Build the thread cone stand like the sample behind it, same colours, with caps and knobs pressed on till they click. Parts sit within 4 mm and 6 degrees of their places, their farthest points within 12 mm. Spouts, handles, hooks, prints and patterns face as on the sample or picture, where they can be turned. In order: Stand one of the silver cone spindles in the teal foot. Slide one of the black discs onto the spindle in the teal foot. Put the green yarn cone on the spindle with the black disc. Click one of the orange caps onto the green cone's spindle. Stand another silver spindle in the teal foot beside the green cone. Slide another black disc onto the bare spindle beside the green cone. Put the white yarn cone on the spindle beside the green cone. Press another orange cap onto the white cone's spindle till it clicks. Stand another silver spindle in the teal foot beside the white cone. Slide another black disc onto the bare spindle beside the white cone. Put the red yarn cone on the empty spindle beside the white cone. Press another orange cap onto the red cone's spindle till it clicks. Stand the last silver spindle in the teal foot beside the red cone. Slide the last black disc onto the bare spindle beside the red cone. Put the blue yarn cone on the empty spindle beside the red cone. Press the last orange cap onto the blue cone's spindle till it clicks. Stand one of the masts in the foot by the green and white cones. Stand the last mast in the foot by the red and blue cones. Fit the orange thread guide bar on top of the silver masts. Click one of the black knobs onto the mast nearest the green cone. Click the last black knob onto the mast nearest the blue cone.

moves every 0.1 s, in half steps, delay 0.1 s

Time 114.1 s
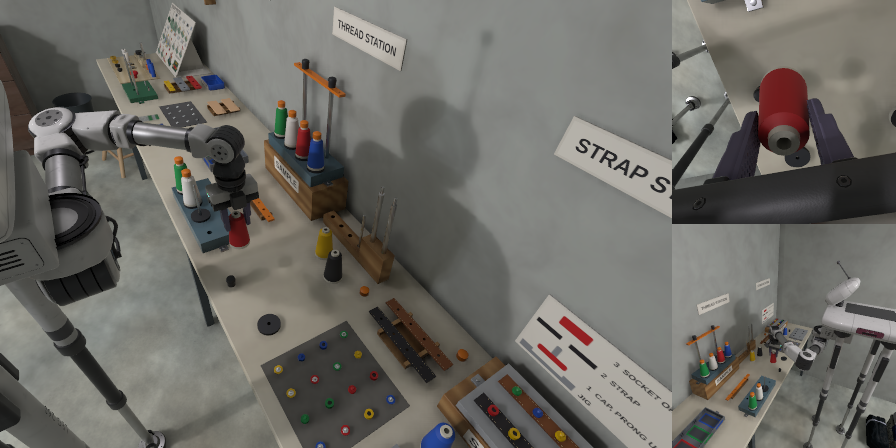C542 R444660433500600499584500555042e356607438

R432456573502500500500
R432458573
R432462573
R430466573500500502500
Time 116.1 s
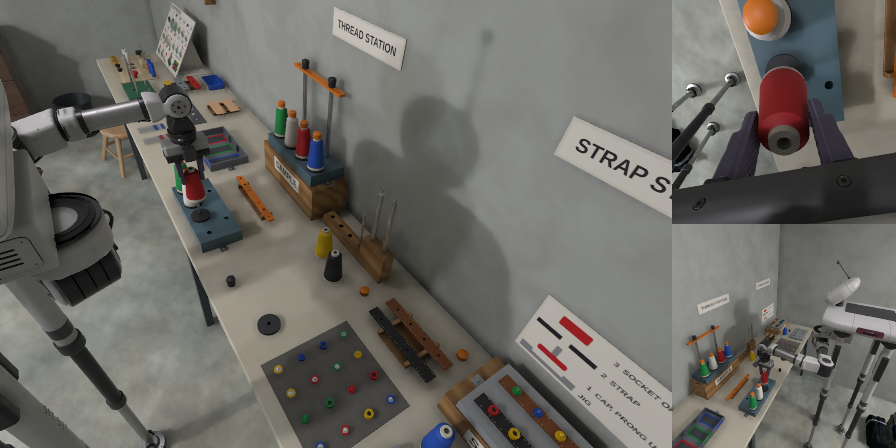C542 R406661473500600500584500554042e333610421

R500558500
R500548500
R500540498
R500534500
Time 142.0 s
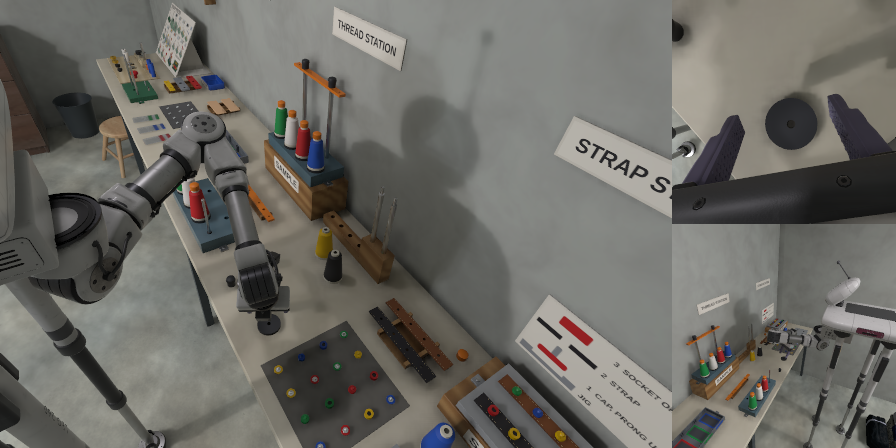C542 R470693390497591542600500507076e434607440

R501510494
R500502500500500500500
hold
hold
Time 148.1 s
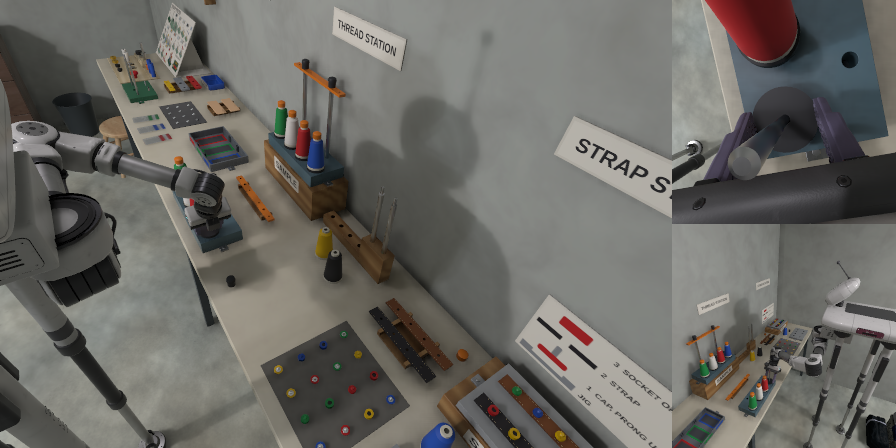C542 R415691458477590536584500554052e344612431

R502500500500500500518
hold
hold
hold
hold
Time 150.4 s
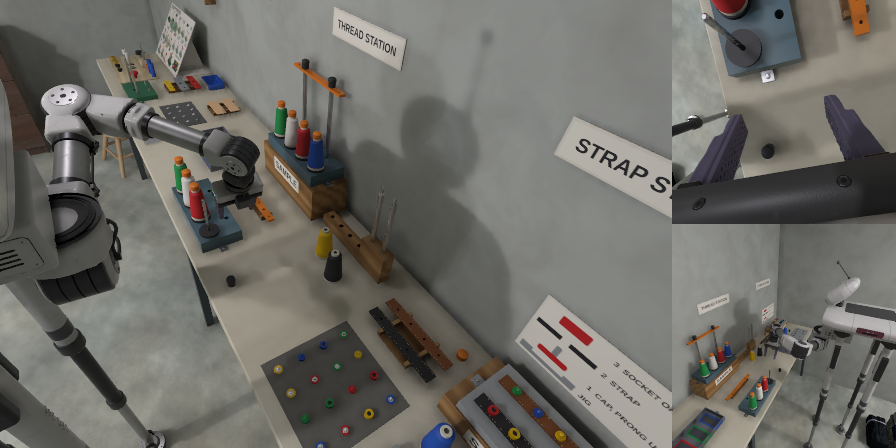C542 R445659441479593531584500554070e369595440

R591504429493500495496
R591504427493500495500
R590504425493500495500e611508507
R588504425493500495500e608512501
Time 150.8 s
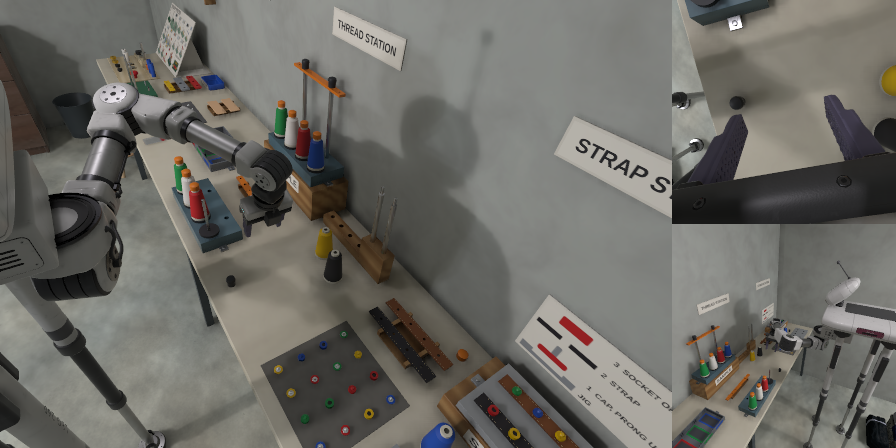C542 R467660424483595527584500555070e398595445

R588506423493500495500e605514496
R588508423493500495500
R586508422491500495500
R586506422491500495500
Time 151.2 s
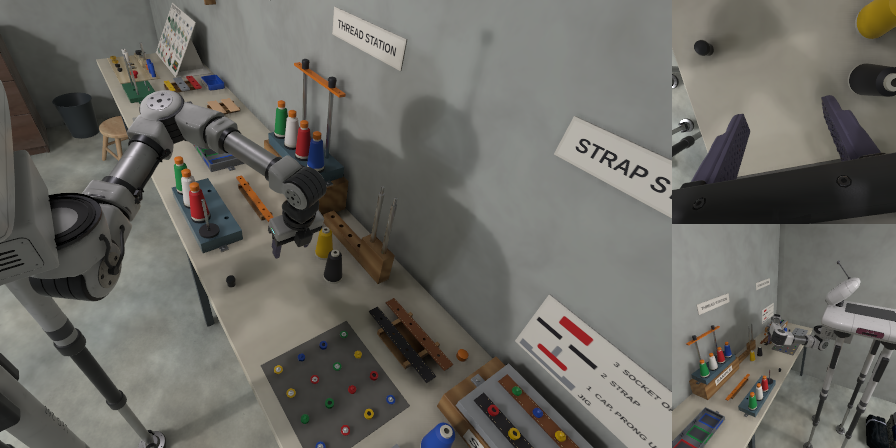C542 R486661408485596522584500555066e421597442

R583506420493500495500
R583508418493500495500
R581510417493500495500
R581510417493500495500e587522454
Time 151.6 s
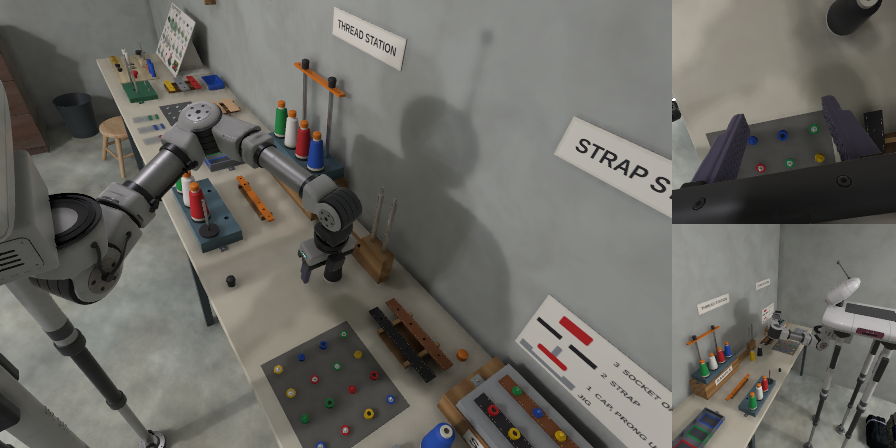C542 R504662392488598517584501555066e441599434

R579510417493502495500e583524451
R578510415493500495500e578520446
R578510413493500493500e575518440
R576512413493500493500
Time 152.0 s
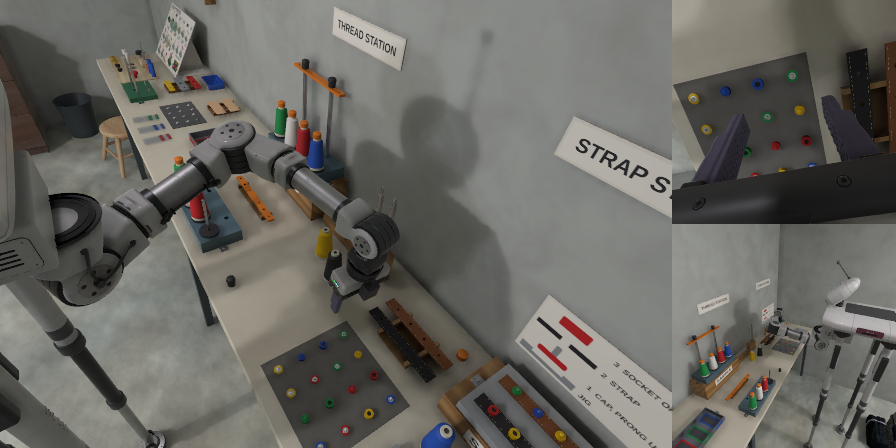C542 R521664374491599512584501555066e459604423

R576512411493500495500
R574514412495500495500
R571514410495500495500
R571514410495500495500
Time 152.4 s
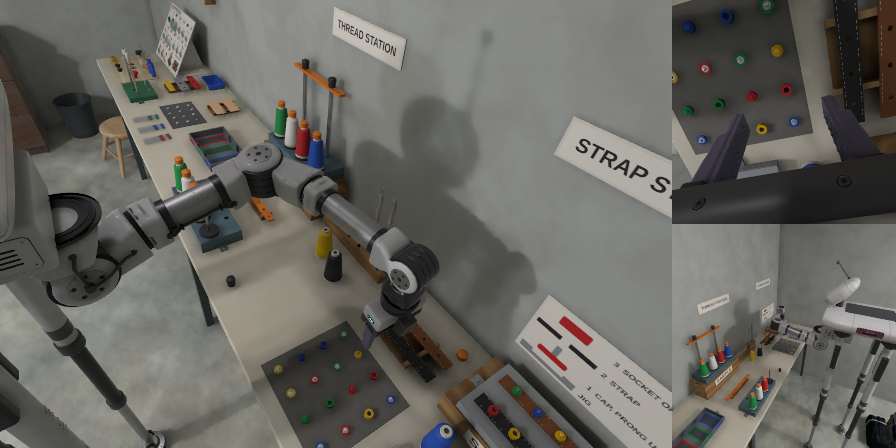C542 R537667355495600507584500555066e473607407

R569514409493500495500
R567516407
R565518407495500497500
R559522410495500495500
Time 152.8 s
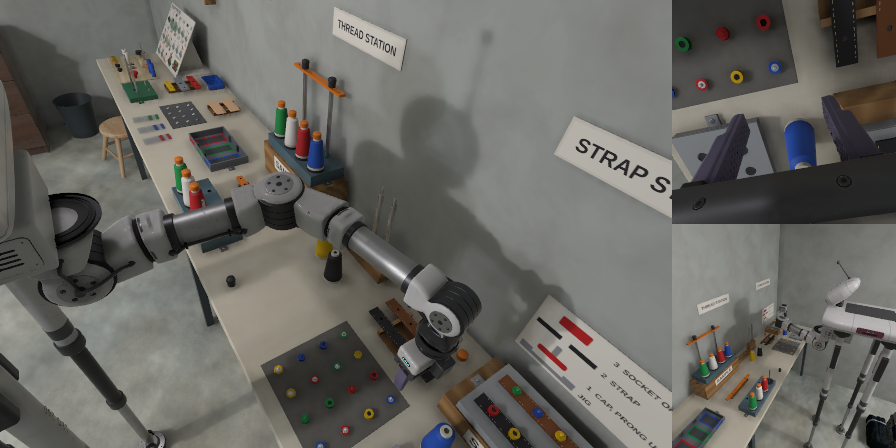C542 R551669336497600503584501555066e483612386

R551522420
R538522438497500496500
R525518457
R513512481
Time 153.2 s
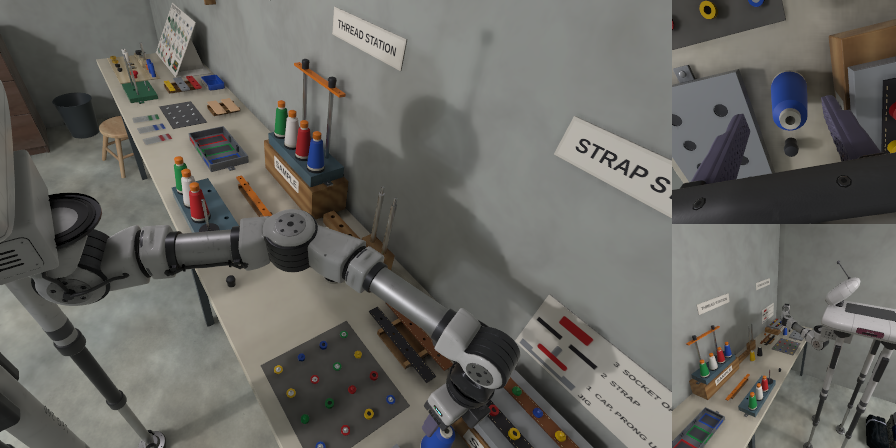C542 R561673321499600501584501555066e487615371

R505504495
hold
hold
R500516502
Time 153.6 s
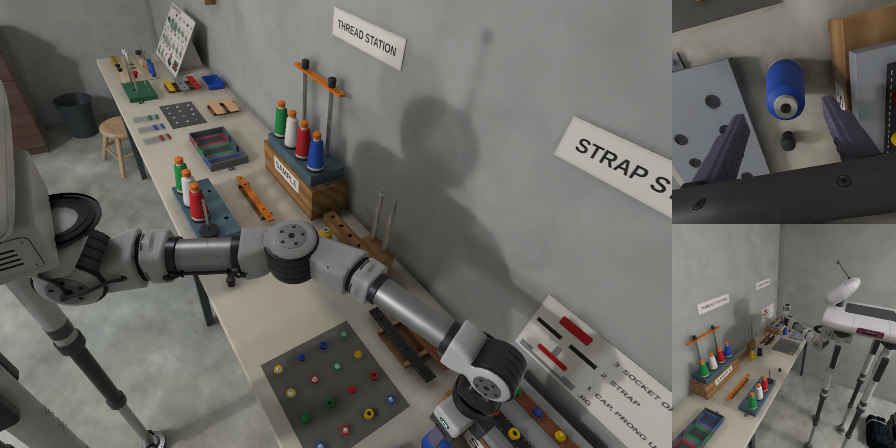C542 R562675319500600500584500555066e487616368

R503534504
R503548504
R500546502
R498540500
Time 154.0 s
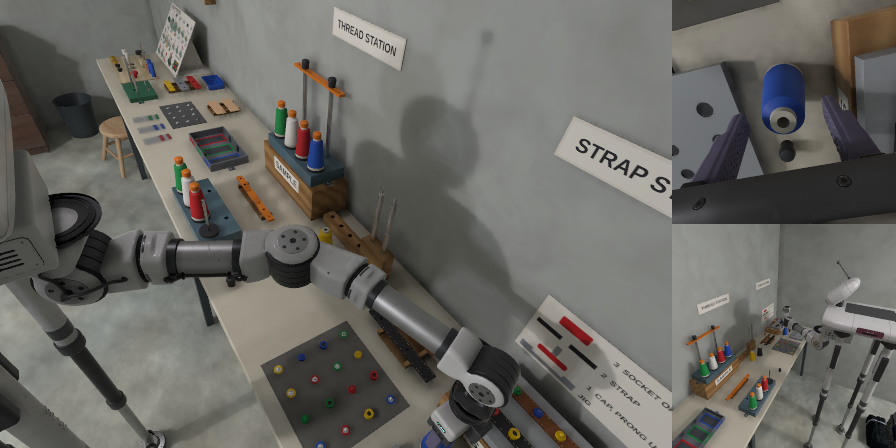C542 R563683319500600500584500555066e487621368

R500530500
R500518500
hold
hold
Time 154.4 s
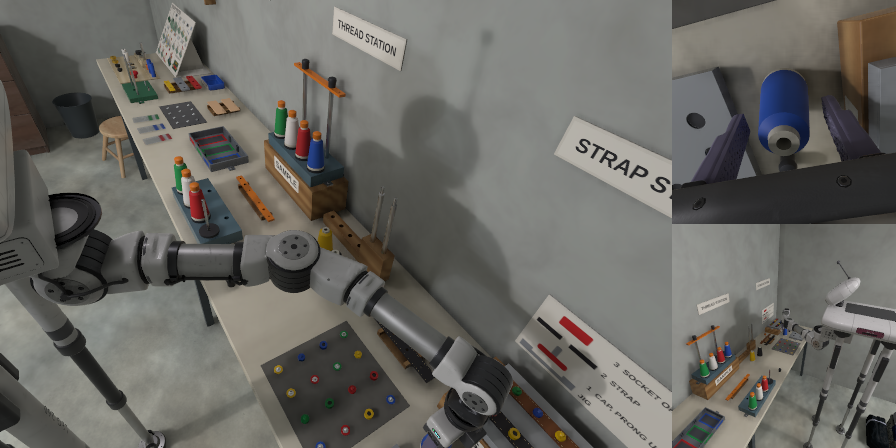C542 R563687319500600500584500555066e487623368

hold
R500500500498502498471
hold
R500500500500500500500
hold
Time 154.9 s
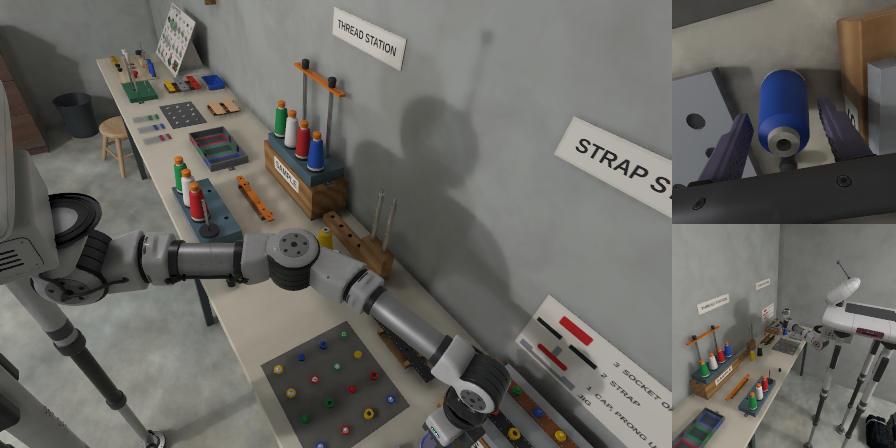C542 R563687319500600499584500554052e487623369

R500500500
hold
hold
R500500500500500500494
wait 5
R497478505
R492458512
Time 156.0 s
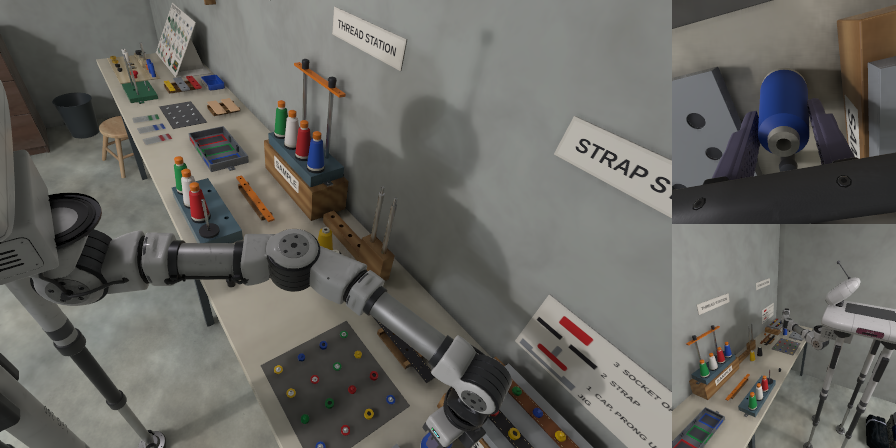C542 R563687319500600500584500554042e487623368

R477444532
R457442554
R444446573
R437450580e461472613
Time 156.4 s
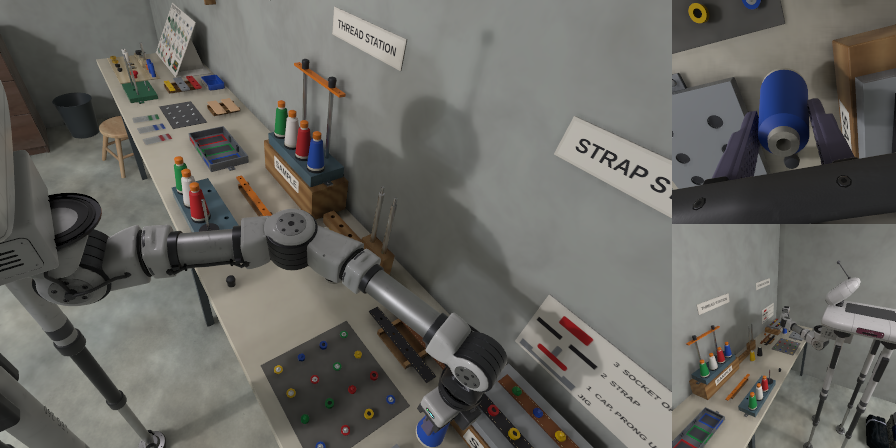C542 R556676328501600500584499554042e484614385

R431456581
R429460582498500500500
R427464582
R428466584
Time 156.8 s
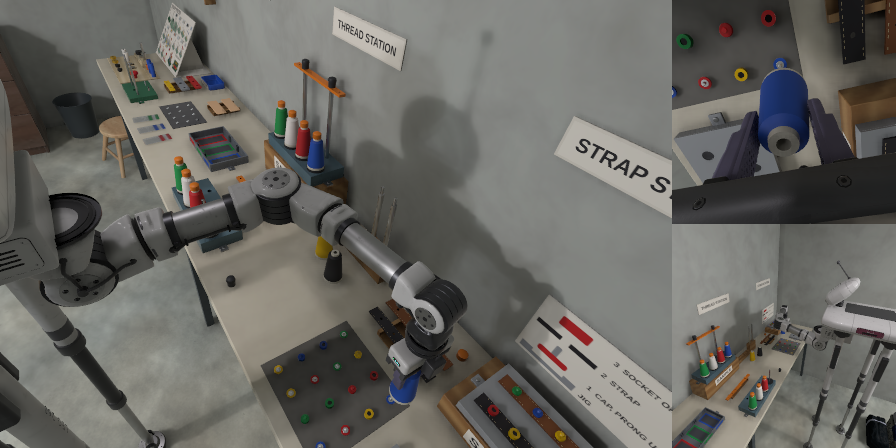C542 R543669342501600500584499554042e476610402

R425470582
R425470582
R423472583
R423472581e417488572
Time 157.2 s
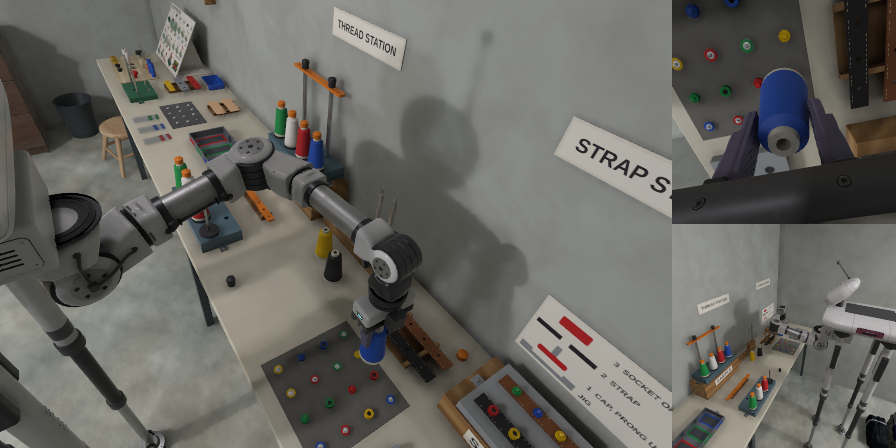C542 R526662361501600500584500554042e457604424

R423474581e411492569
R421476581e406494563
R421478581500500500500
R421478579
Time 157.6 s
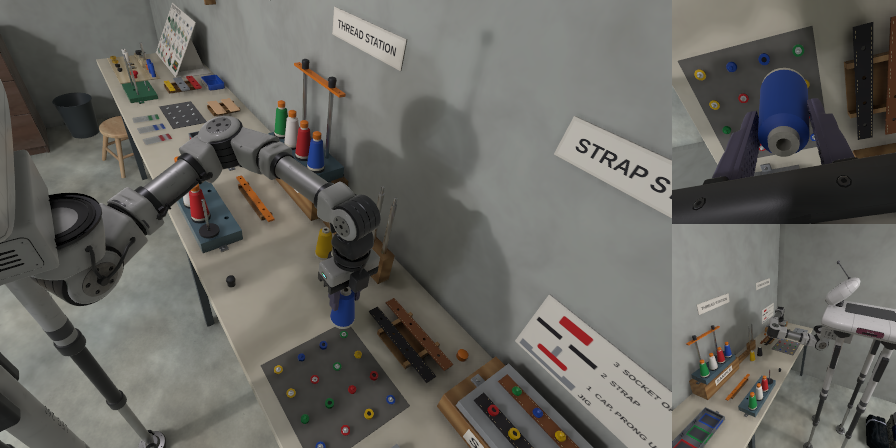C542 R511657376500600500584500554042e443603435

R421478579
R419480579
R419482579e390510532
R419482579
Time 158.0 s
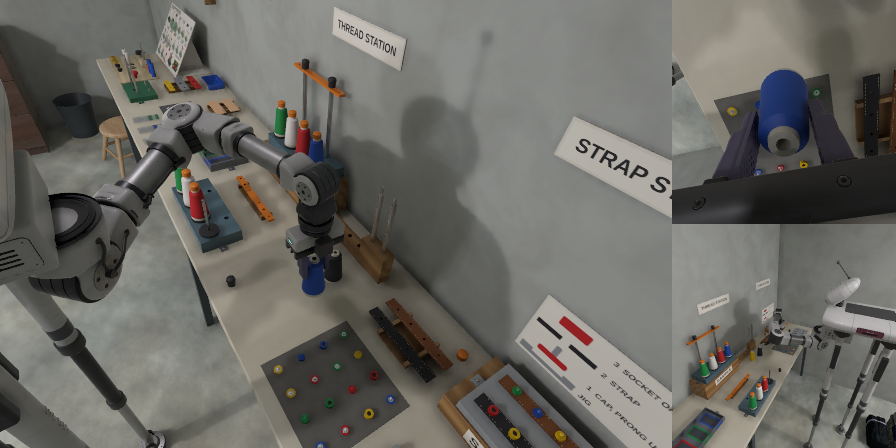C542 R492653394500600500584500554042e414602446

R418482577
R416484578e381492503
R416484578e377478491
R416484576
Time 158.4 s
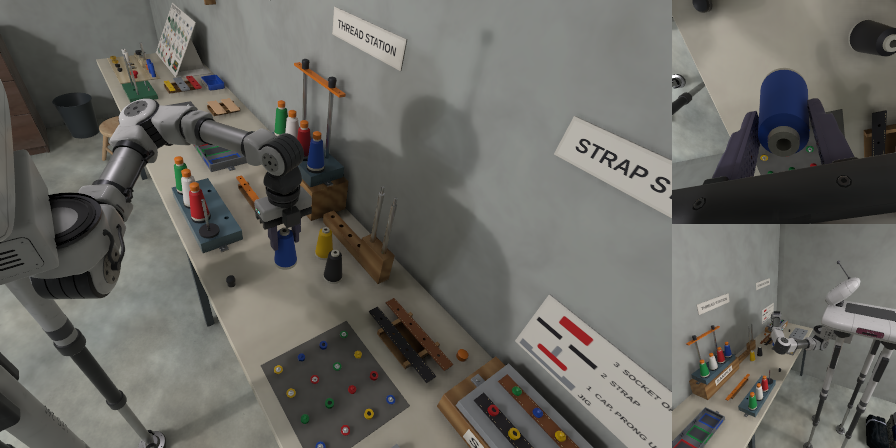C542 R476650408500600499584500554042e395603447

R416486574
R416488574
R416488576e394498466
R414488574e399488457
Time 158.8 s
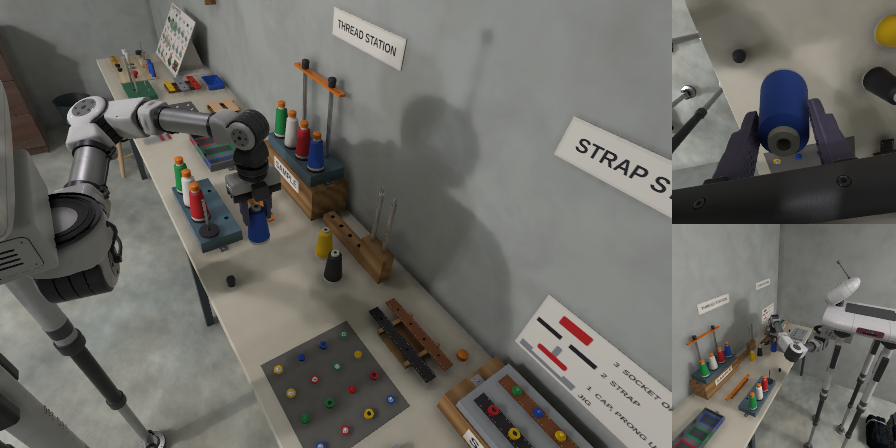C542 R456647426500600499584500554042e366603441

R413488572e407496456
R413490572e415506456
R411492573502500502500e422486447
R411492571e430488447
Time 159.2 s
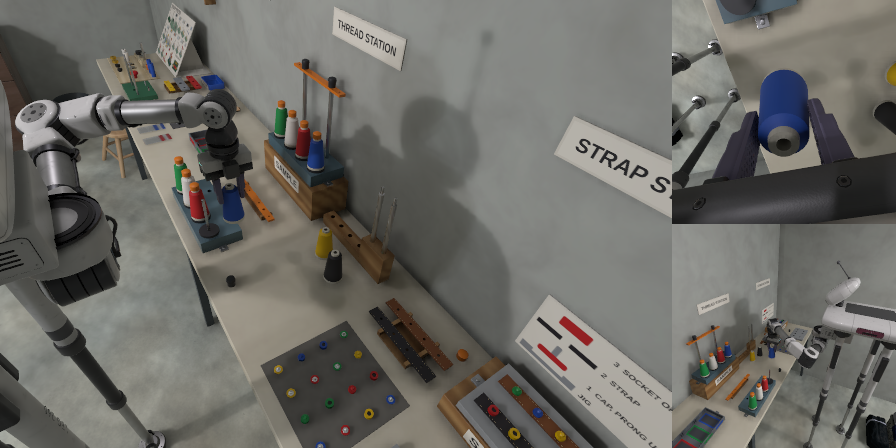C542 R438645441500600499584500554042e347602431

R416494564e441502456
R425498556
R441504543e466496467
R457508530e476480470
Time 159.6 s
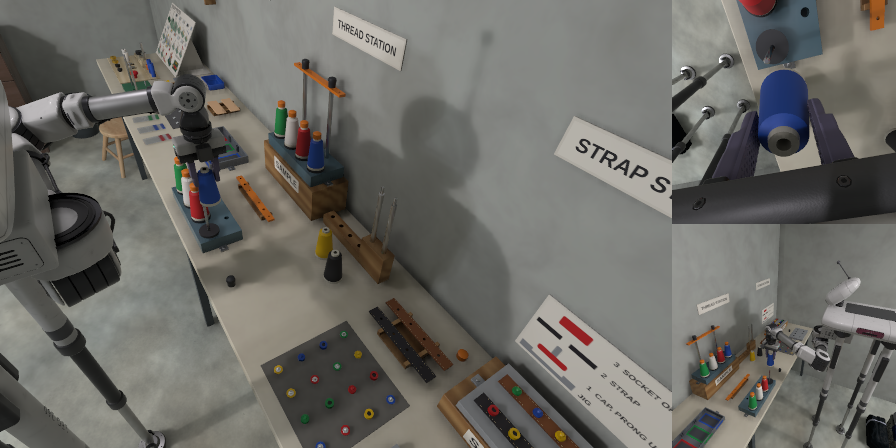C542 R422644453500600500584500554042e338603424

R478506514e489480482
R493502505
hold
hold
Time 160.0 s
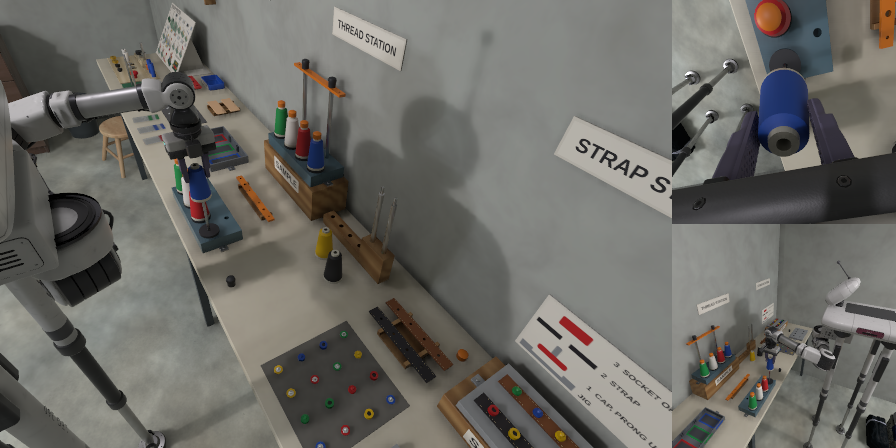C542 R416645457500600500584500554042e335600420

R502524500
R502552502
R502574502
R502582500
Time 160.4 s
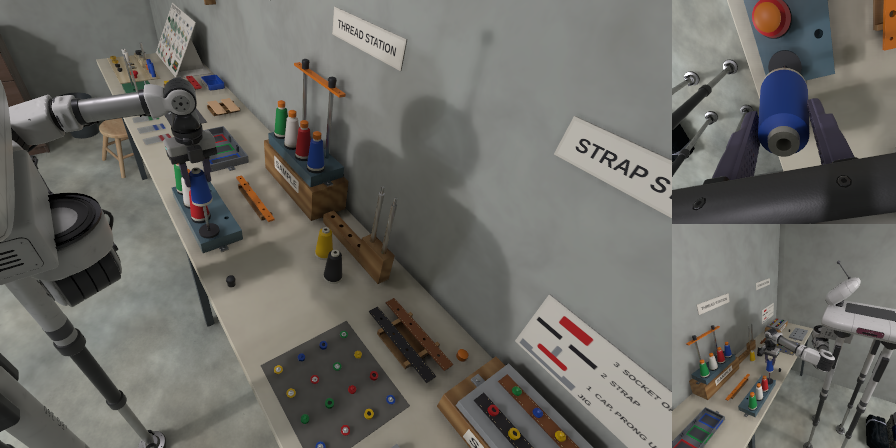C542 R416650457500600500584500554042e335602421

R500578498
R500568498
R500556500
R502548500
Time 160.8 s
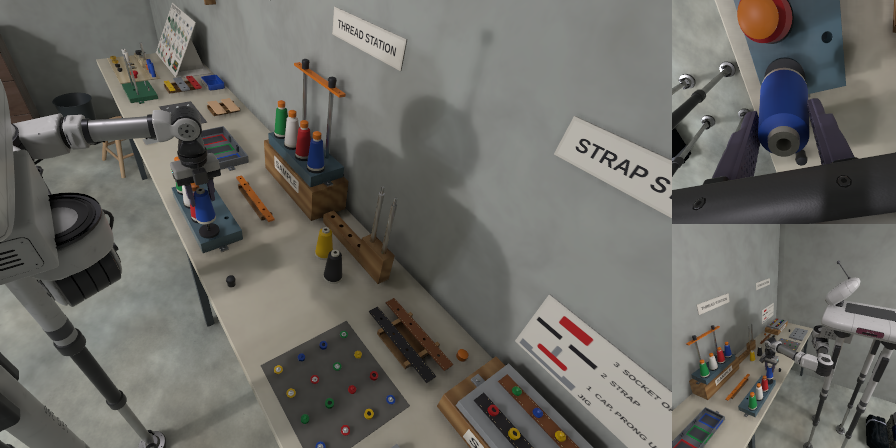C542 R416666457500600500584500554042e334609422

R502540500
R500534500
R500520500
hold
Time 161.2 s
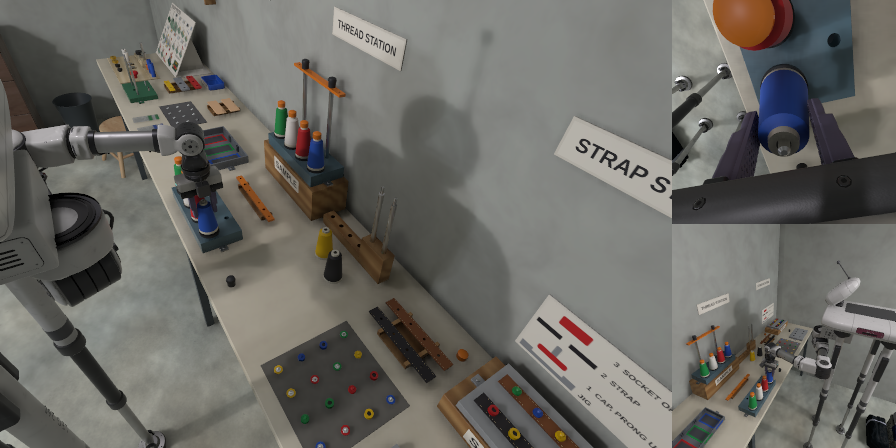C542 R416676457500600500584500554042e334614423

hold
R500502500500500500518
hold
hold
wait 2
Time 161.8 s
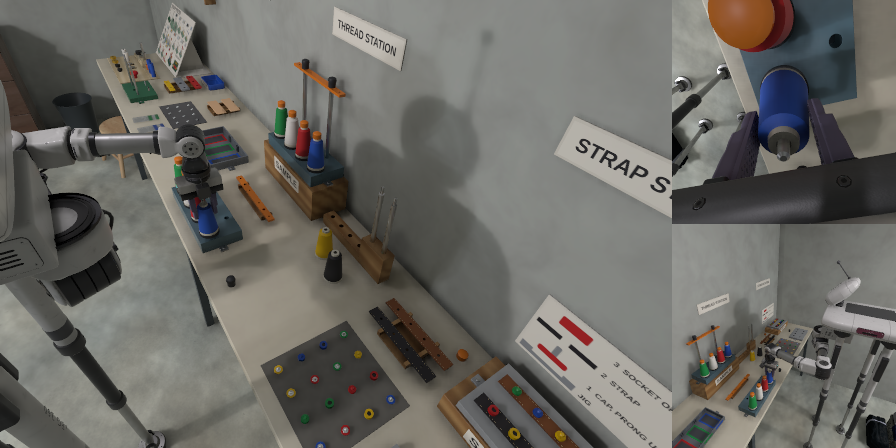C542 R416676457500600500584500554055e334614423

hold
hold
hold
R500470500
R500442500
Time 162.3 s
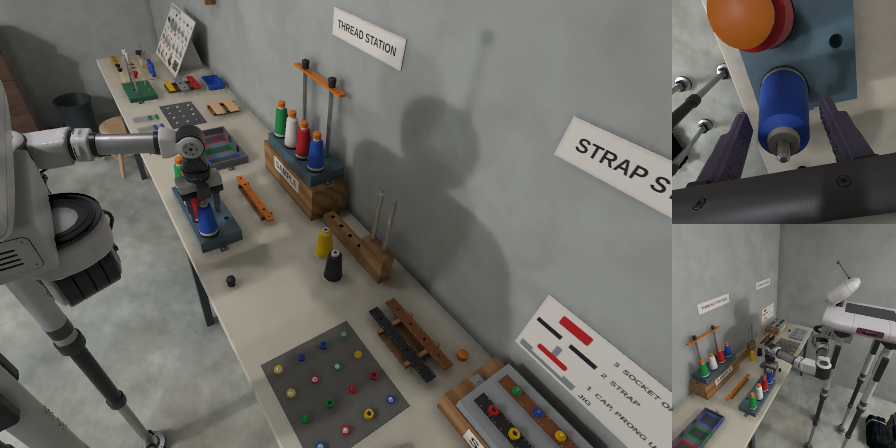C542 R416675457500600500584500554060e334613422

R498428500
R500432500e501474496
R515444493500504500500
R536462484502510500500
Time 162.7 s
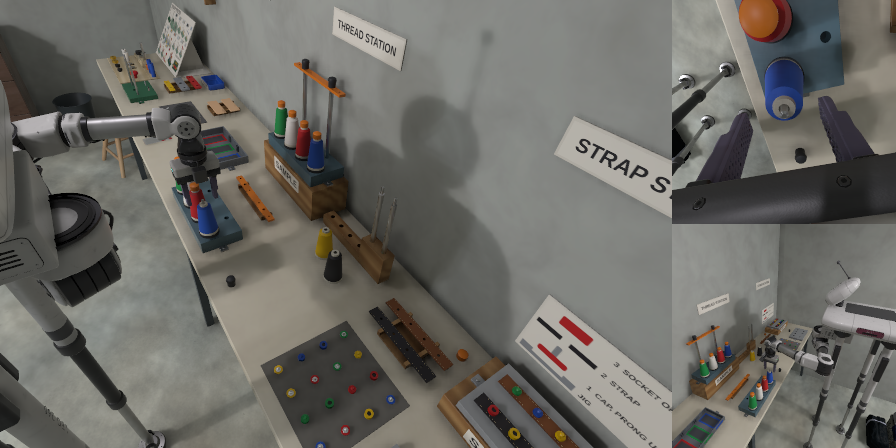C542 R418660456500600500584500554060e334607422

R563478468504518497500
R586488456504522497500
R597496450504526497500
R601502450506528497500
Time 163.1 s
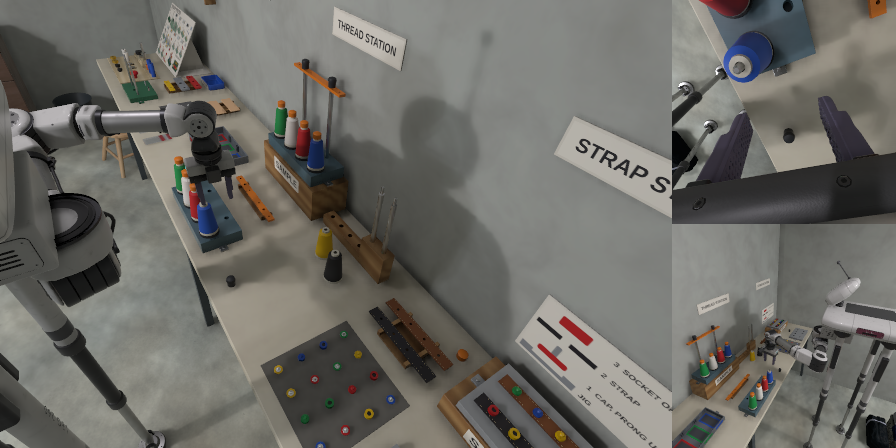C542 R431657450501600503591498542060e341604427

R601506450506530497500
R600508448506532497500
R600510448506532497500e589502545
R601510450506532497484e597506542
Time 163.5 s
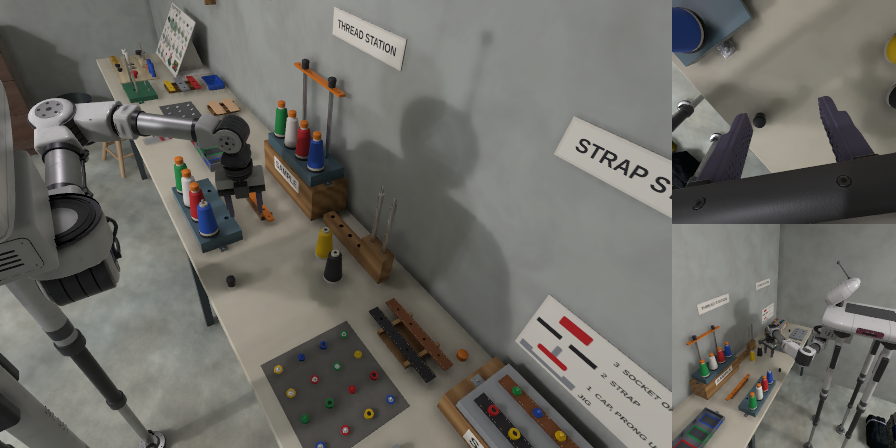C542 R455659438504600507598495518060e363602440

R601512450505532495500
R601514450505534495500
R600514448508536497500
R600514448508536497500
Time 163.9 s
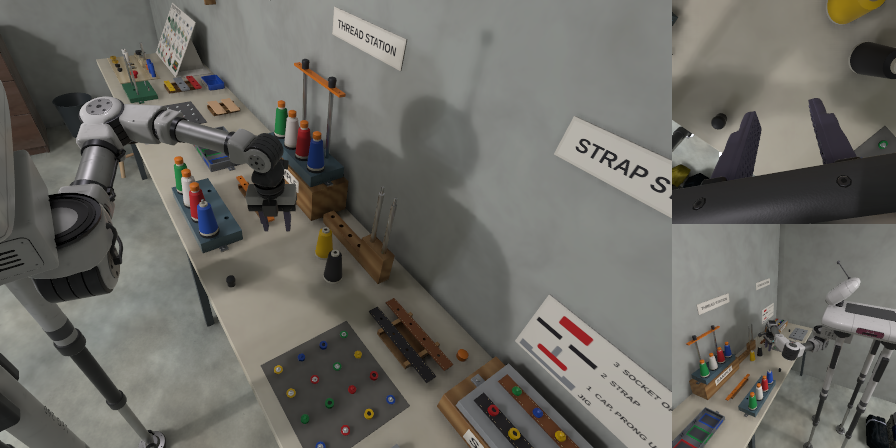C542 R474661429508599509600492497044e379603445

R600516448507536495500
R599518450505536495500
R599518450506536497500
R601518450508536497500
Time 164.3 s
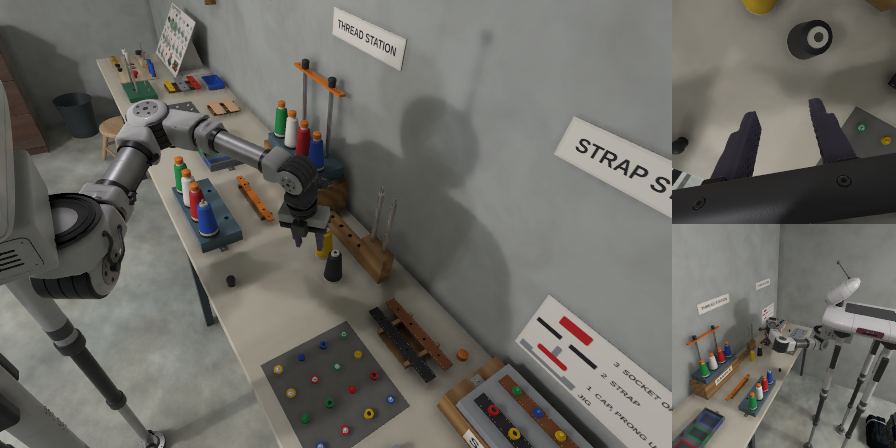C542 R498665417513598511594491467044e408604447

R598520448507538495500
R598520448507538495500
R598522448508536497500
R598522448508536497500
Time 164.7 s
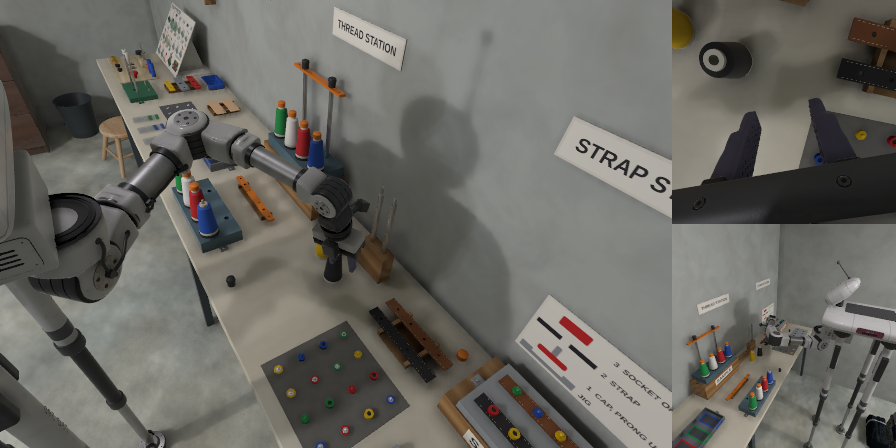C542 R519669407519597512581491443044e429607442

R599524450507536495500
R597526450507536495500
R597526450508534497500
R599528450506534497500
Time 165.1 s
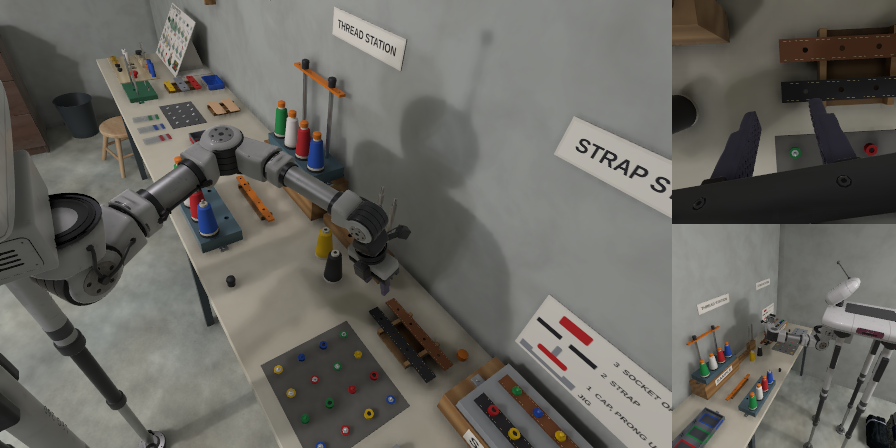C542 R537674397524596511566493425044e443610436

R599530450506534497500
R597530450505534495500
R595532451505532495500
R595534453505530495500
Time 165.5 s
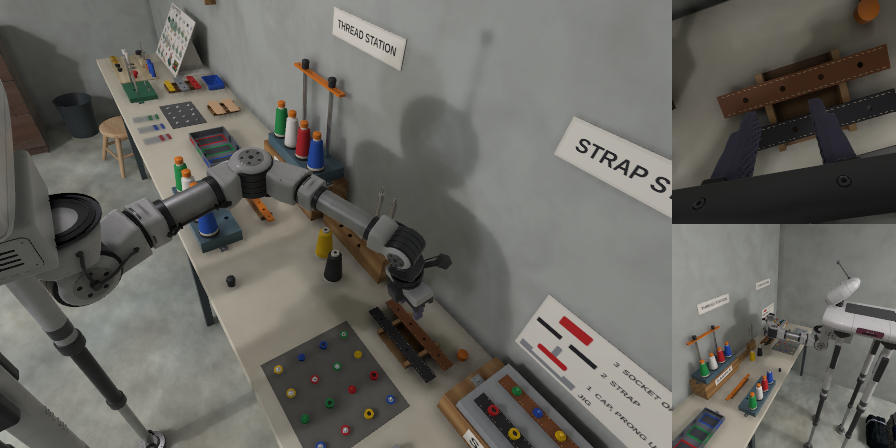C542 R561680385529595509543495410044e464617420

R595538451506530497500
R593540453506528497500
R588542456506526497500
R579542462506522497500
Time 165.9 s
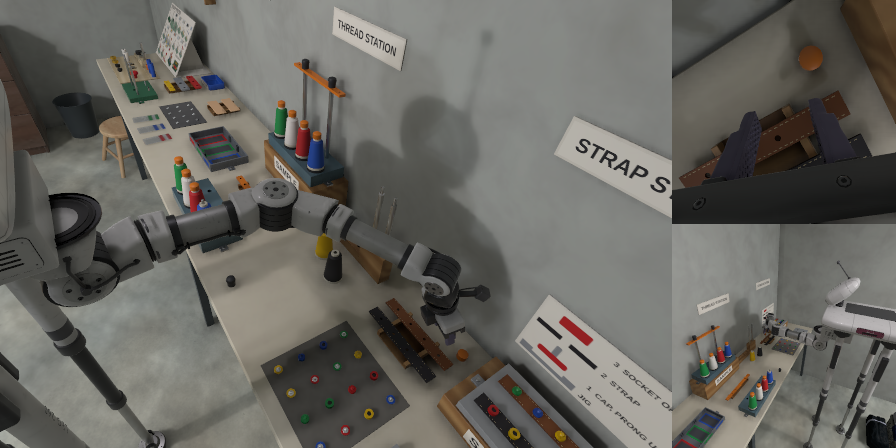C542 R578687376531595506525498403044e474623406

R562538471504516497500
R541532481504512497500
R521518492
hold
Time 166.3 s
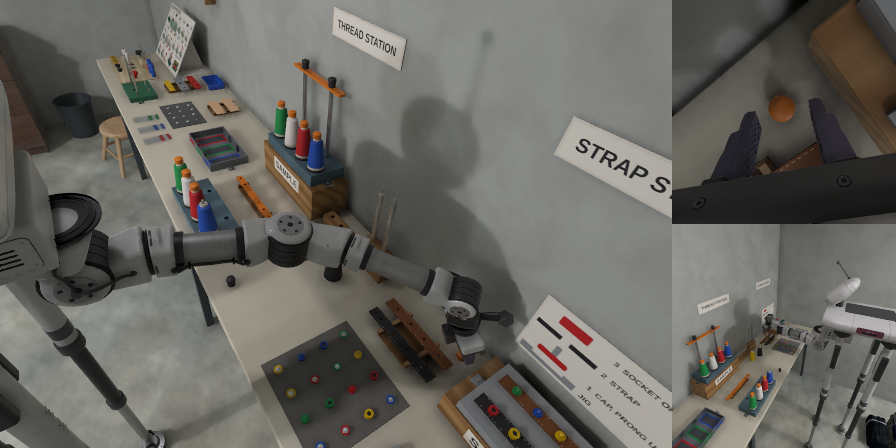C542 R590694370533594505514500401044e483629388

hold
hold
hold
hold
R501514506
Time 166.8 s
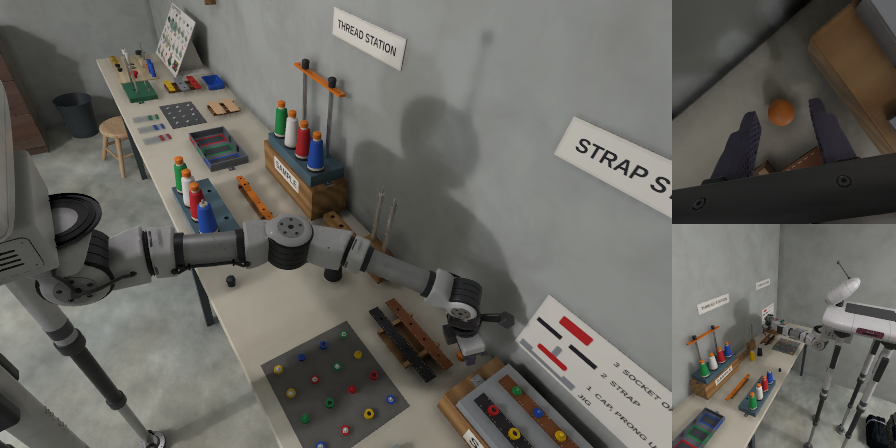C542 R590694370534594505514500401044e483630387

R501528508
R501534506
R500528502
R500516500
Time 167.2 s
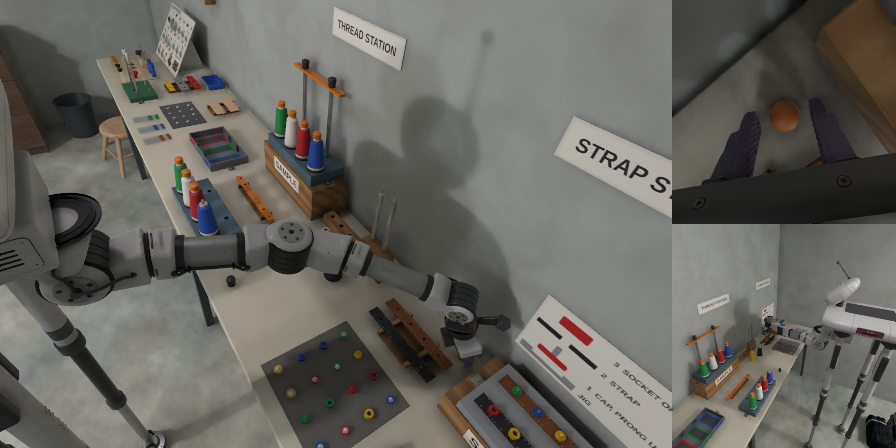C542 R591700372534594505514500401044e483633386

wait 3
R500502500500500500460
R500502500500500500460
R500502500500500500460
hold
